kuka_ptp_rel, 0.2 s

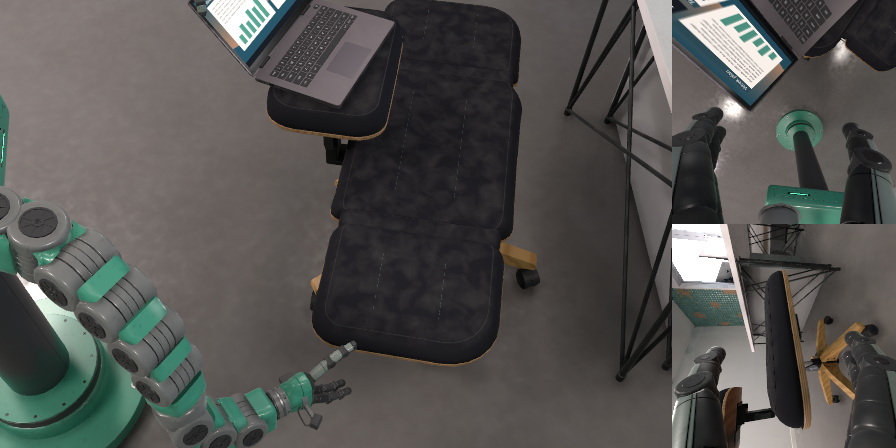R joints 5 34 19 18 115 28 6, 767 -354 550, 92 36 -18, -13 -13 -98, 126, tips 0 -75 145, 12 74 146, -12 74 146. L joints 5 8 2 19 -4 27 91, 593 283 1048, 0 0 -100, 11 -99 0, 126, tips 0 75 145, 12 -74 147, -12 -74 147. Camera 642 -997 1989, 10 57 -82, 98 -19 -1

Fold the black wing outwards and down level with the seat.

R: PTP_REL {A1 0.72, A2 -0.73, A3 1.75, A4 0.91, A5 -4.25, A6 0.13, A7 -2.09}
